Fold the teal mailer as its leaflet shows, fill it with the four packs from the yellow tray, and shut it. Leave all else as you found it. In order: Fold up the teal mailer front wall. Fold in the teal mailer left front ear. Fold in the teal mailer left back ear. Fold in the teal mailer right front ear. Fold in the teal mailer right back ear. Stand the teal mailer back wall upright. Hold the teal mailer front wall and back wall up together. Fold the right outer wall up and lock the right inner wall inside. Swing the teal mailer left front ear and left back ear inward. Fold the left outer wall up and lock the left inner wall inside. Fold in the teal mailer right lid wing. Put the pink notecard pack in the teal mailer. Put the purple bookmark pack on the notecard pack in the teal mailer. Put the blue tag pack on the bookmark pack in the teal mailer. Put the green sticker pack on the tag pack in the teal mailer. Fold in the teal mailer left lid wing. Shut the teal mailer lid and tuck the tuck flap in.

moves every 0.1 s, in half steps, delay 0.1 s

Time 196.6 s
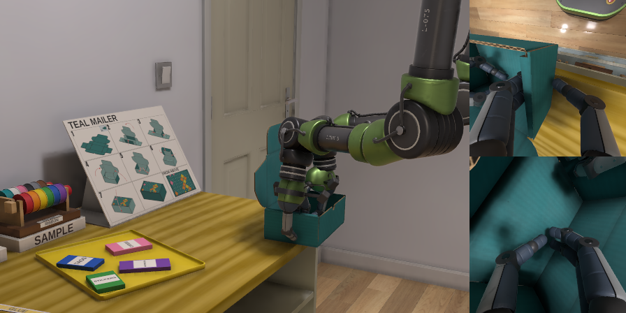C511 R544614612451583472420445475002t500490645i512510646m488509646e635536595 L538611581515590541457543421017t500517644i512483646m488483646e583537503

L496498497537502484500i500498501
L496500497524500488500
L496500499513500494500
hold
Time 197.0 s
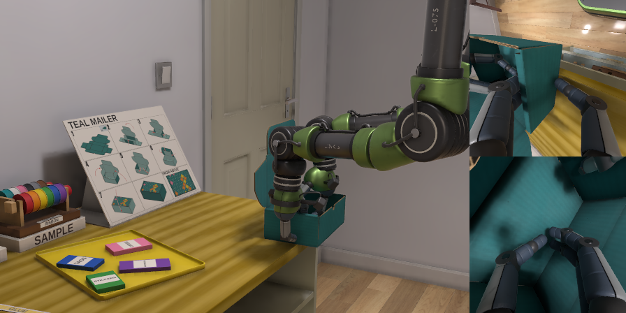C511 R544614612451583472420445475002t500490645i512510646m488509646e635536595 L538610581523579556461561431021t500520645i512481647m488482646e587537499

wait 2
Lt500497500i500501499m500499500
Lt500496500
Lt500496500
Lt500496500
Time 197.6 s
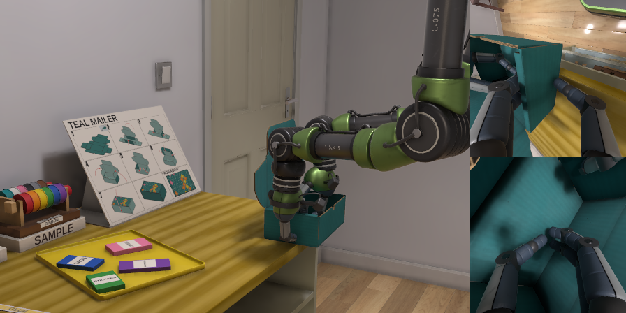C511 R544614612451583472420445475002t500490645i512510646m488509646e635536595 L538610581523579557461561431020t500517645i512481646m488481646e587537498

Lt500496500i500499500
Lt500496500m500499500
Lt500496500
Rt500467506 Lt500497499i500503500m500502500
Lt500490495i500510497m500509497
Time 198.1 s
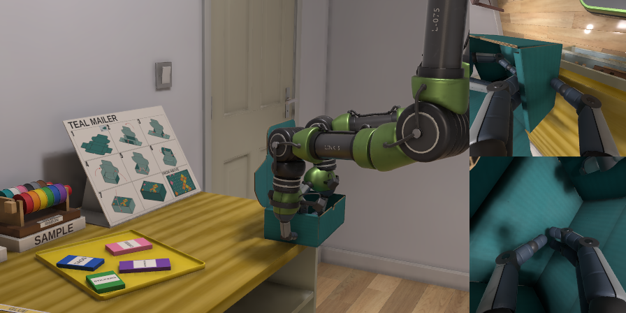C511 R544614612451583472420445475002t500490645i512510646m488509646e635536595 L538610581523579557461561431016t500512646i512480646m488480646e587537498

Lt500483491i500516495m500515495
L500502502t500482490i500516494m500515495
L500506502
L500512502
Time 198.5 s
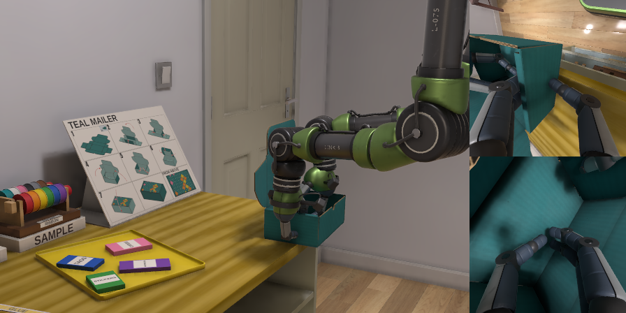C511 R544614612451583472420445475002t500490644i512510646m488509646e635536595 L538610581523579557461561431009t500510644i512483645m488484645e587537498

L500516502
L501522504t500484492
Rt500468506 L501526504
L501530504
